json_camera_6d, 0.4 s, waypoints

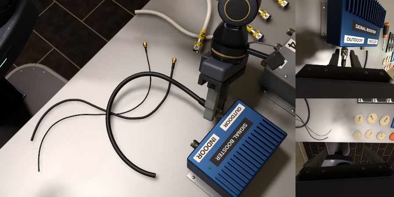R -346 96 512, 9 38 92, -58 77 -26, 110. L 135 24 776, -11 85 51, -59 36 -72, 30. Camera 780, -9 -38 -92
{"right": {"position": [-0.346, 0.096, 0.512], "rotation": [0.808, 0.514, -0.288, -0.582, 0.770, -0.260], "gripper": 0.110}, "left": {"position": [0.135, 0.024, 0.776], "rotation": [0.799, 0.385, -0.462, -0.591, 0.359, -0.723], "gripper": 0.030}}

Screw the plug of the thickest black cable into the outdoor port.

{"right": {"position": [-0.346, 0.096, 0.512], "rotation": [0.808, 0.513, -0.289, -0.582, 0.770, -0.260], "gripper": 0.110}, "left": {"position": [0.137, 0.023, 0.778], "rotation": [0.853, 0.363, -0.375, -0.417, 0.043, -0.908], "gripper": 0.030}}
